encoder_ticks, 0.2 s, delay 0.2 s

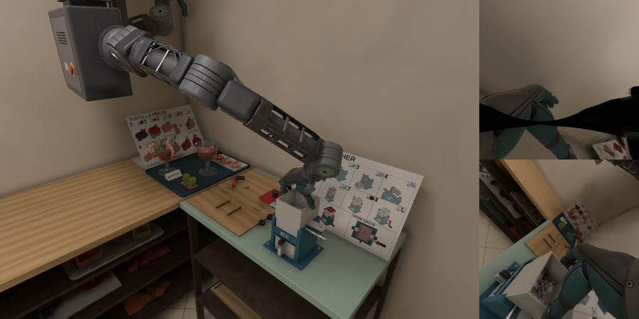R joints 33 82 -70 54 -31 75 25, 356 -648 1065, 33 4 -94, -9 100 1, 93, tips 15 -9 124, 21 100 126, 4 98 125, -12 95 122. L joints 103 -20 53 87 -64 -115 -54, 532 393 1635, 0 0 -100, -100 0 0, 96, tips 15 12 123, 21 -106 124, 4 -106 125, -13 -107 122. Torso joints 708. Base. Camera -262 -1113 1551, 57 70 -42, 77 -63 0
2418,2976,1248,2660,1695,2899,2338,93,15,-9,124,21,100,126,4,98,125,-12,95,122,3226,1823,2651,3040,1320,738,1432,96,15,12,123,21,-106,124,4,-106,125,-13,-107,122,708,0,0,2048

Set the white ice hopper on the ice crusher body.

2418,2977,1249,2661,1694,2899,2338,96,15,-13,122,21,103,125,4,102,126,-12,99,122,3226,1823,2651,3040,1320,738,1432,96,15,12,123,21,-106,124,4,-106,125,-13,-107,122,708,0,0,2048
